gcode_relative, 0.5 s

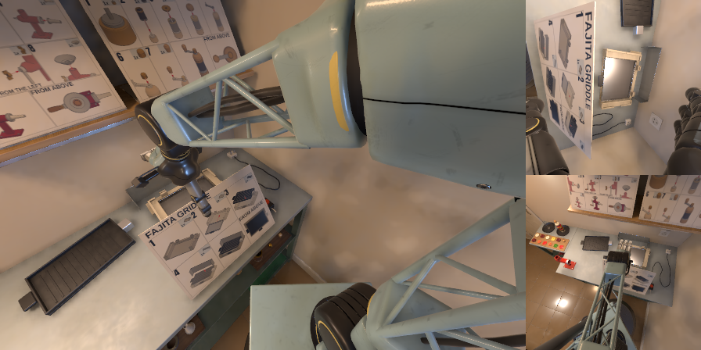R 399 435 348, 29 31 -90, 62 66 43, 152, tips 0 -120 156, 30 118 160, 0 117 161, -30 118 160. Base. Camera 20 201 768, 69 -2 -72, -3 -100 0

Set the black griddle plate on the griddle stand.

G91 G1 X-0.8 Y-0.1 Z-43.1
